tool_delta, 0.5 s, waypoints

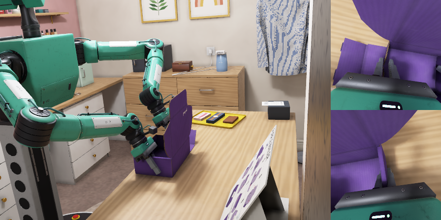R -72 560 1107, 48 86 -18, -35 0 -94, 9. L 2 512 1326, 47 87 -18, -36 0 -93, 17. Base. Camera 586, -2 28 96, 100 8 0

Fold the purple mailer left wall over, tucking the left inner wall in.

R498501503500501500496 L520437468484477493483 B500500500
